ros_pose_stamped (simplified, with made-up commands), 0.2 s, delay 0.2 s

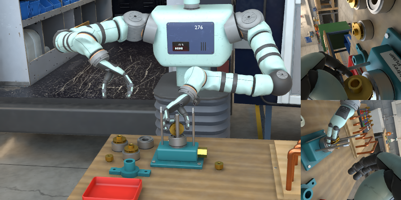R 535 -191 237, 42 4 -91, -9 100 0, 63, tips 13 1 104, 18 77 105, 3 77 105. L 483 -7 110, 71 23 -67, -30 95 0, 37, tips 13 -5 105, 13 -73 105, 5 -37 62. Base. Camera 1831 192 673, -93 -19 -32, -19 98 -4
right_pose: {position: {x: 0.5349, y: -0.1908, z: 0.2366}, orientation: {x: -0.046, y: 0.975, z: 0.012, w: 0.217}}
right_gripper: {position: 0.0628}
right_thumb: {thumb_x: 0.0126, thumb_y: 0.0013, thumb_z: 0.1044}
right_index: {index_x: 0.0177, index_y: 0.0769, index_z: 0.1054}
right_middle: {middle_x: 0.0033, middle_y: 0.0766, middle_z: 0.1055}
left_pose: {position: {x: 0.4833, y: -0.0070, z: 0.1104}, orientation: {x: -0.140, y: 0.902, z: 0.063, w: 0.403}}
left_gripper: {position: 0.0371}
left_thumb: {thumb_x: 0.0128, thumb_y: -0.0051, thumb_z: 0.1045}
left_index: {index_x: 0.0128, index_y: -0.0729, index_z: 0.1053}
left_middle: {middle_x: 0.0054, middle_y: -0.0366, middle_z: 0.0623}
base: {forward: 0.0000, left: 0.0000, turn_left: 0.000}

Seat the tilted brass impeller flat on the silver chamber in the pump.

right_pose: {position: {x: 0.5348, y: -0.1907, z: 0.2366}, orientation: {x: -0.046, y: 0.975, z: 0.012, w: 0.217}}
right_gripper: {position: 0.0625}
right_thumb: {thumb_x: 0.0126, thumb_y: 0.0016, thumb_z: 0.1044}
right_index: {index_x: 0.0173, index_y: 0.0767, index_z: 0.1054}
right_middle: {middle_x: 0.0033, middle_y: 0.0768, middle_z: 0.1055}
left_pose: {position: {x: 0.4832, y: -0.0071, z: 0.1105}, orientation: {x: -0.140, y: 0.902, z: 0.063, w: 0.403}}
left_gripper: {position: 0.0114}
left_thumb: {thumb_x: 0.0128, thumb_y: -0.0169, thumb_z: 0.1046}
left_index: {index_x: 0.0128, index_y: -0.0610, index_z: 0.1054}
left_middle: {middle_x: 0.0055, middle_y: -0.0369, middle_z: 0.0615}
base: {forward: 0.0002, left: 0.0001, turn_left: 0.000}
